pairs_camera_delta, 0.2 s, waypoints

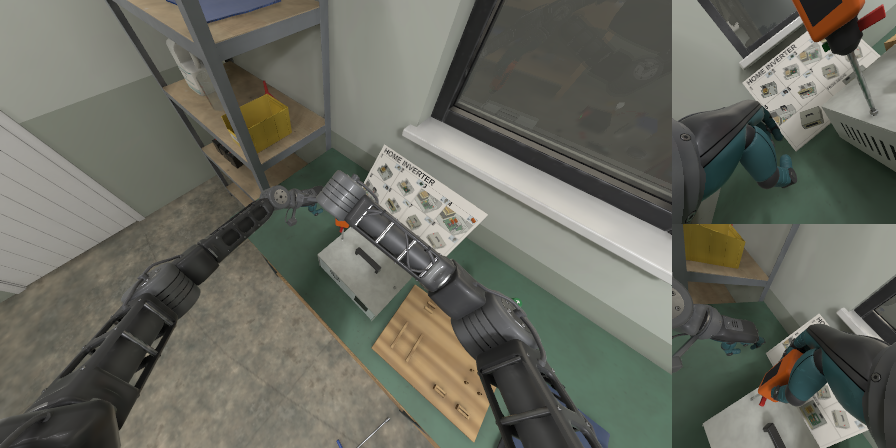R 16 -41 643, -2 52 85, 25 -82 51, 36, tips 15 21 124, 20 72 125, 4 72 125, -13 71 122. L -35 -59 840, 29 34 89, -82 58 5, 14, tips 17 -26 106, 17 -68 107, 6 -43 74, -10 -40 66. Base. Head 11 59. Camera 827, 0 -52 -86

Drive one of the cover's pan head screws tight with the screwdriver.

R: position x=+0 y=+4 z=+5 rotation rx=-0.1 ry=+0.1 rz=+0.0 grip=-15 thumb thumb_x=+3 thumb_y=+40 thumb_z=-16 index index_x=+0 index_y=-24 index_z=-8 middle middle_x=+0 middle_y=-13 middle_z=-4 ring ring_x=+1 ring_y=-6 ring_z=-2 | L: position x=+0 y=+0 z=+0 thumb thumb_x=+0 thumb_y=+0 thumb_z=+0 index index_x=-1 index_y=+0 index_z=+0 middle middle_x=+0 middle_y=+0 middle_z=+0 ring ring_x=+0 ring_y=+0 ring_z=+0 | base forward=+0 left=+0 turn_left=+0.0 | head pan=+0.1 tilt=+0.0
